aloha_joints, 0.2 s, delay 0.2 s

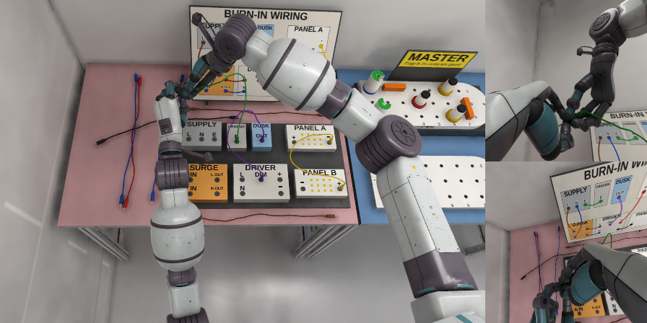R joints 93 14 -70 64 82 -83 102, 836 117 318, -25 73 -63, 56 -43 -71, 1, tips 21 46 153, 34 69 155, 8 65 154. L joints 32 7 -6 105 8 -26 27, 844 139 303, 83 -37 -42, -52 -26 -81, 2, tips 25 -41 134, 27 -71 135, 9 -55 78. Torso joints 552. Base. Camera 216 198 1201, 38 -18 -91, -28 -96 7
[0.563, 0.122, -0.108, 1.825, 0.132, -0.456, 0.478, 0.01, 0.025, -0.041, 0.134, 0.027, -0.071, 0.135, 0.009, -0.055, 0.078, 1.618, 0.252, -1.213, 1.123, 1.428, -1.454, 1.777, 0.01, 0.021, 0.046, 0.153, 0.034, 0.069, 0.155, 0.008, 0.065, 0.154, 0.552, 0.000, 0.000, 0.000]

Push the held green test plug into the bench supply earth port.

[0.564, 0.122, -0.109, 1.824, 0.133, -0.455, 0.478, 0.10, 0.025, -0.036, 0.133, 0.026, -0.081, 0.135, 0.009, -0.054, 0.090, 1.618, 0.252, -1.213, 1.123, 1.429, -1.455, 1.776, 0.00, 0.022, 0.053, 0.151, 0.033, 0.064, 0.153, 0.008, 0.062, 0.152, 0.552, 0.000, 0.000, 0.000]
